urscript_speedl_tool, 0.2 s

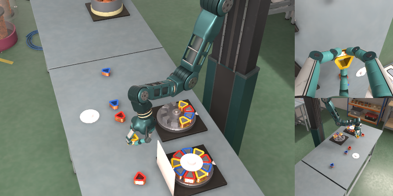R -52 1208 1111, -37 93 2, -88 -35 33, 36, tips 0 -15 153, 13 7 153, -43 25 154. Base. Camera 1296, 0 66 75, 100 0 0

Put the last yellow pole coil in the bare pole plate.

speedl(in_tool([-0.234, -0.017, -0.042, -0.04, -0.55, 1.35]), a=5)
rq_move(219)
set_thumb([0.000, 0.000, 0.000])
set_index([0.000, 0.000, 0.000])
set_middle([0.000, 0.000, 0.000])
set_base([0.000, 0.000, 0.00])
